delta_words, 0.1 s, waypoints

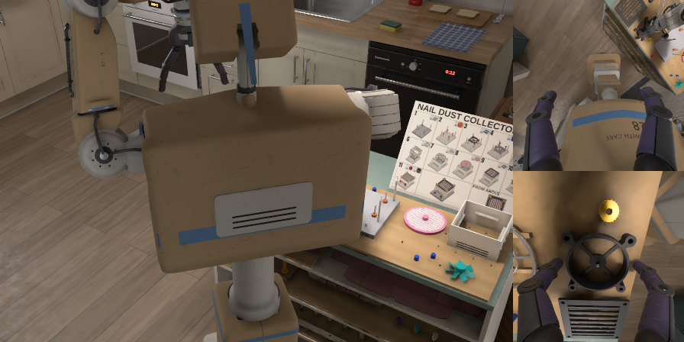R 97 1119 1460, 0 100 -1, -55 0 -83, 109, tips 0 -63 146, 0 62 147. L -159 590 1237, 0 100 0, 97 0 23, 126, tips 0 75 146, 0 -74 147. Base. Camera 1148, -1 56 83, 100 2 0

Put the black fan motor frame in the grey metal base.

R down 1 tipaway 0 close 8t500507500i500495500 L right 1 B500500500
